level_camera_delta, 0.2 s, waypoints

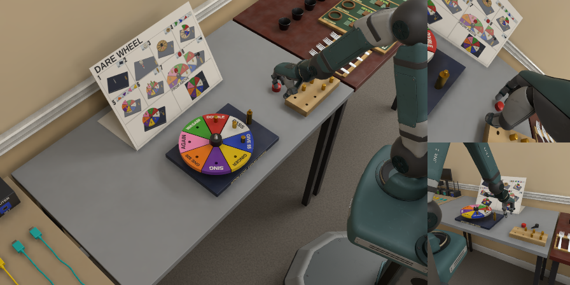R 210 1121 1098, -5 100 7, -55 -9 83, 19, tips 15 23 124, 15 71 125, 7 43 74. Base. Camera 1224, 0 78 62, 100 1 0

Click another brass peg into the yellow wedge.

R559504530500515499501t500500500i499501499m500500499 B500500500
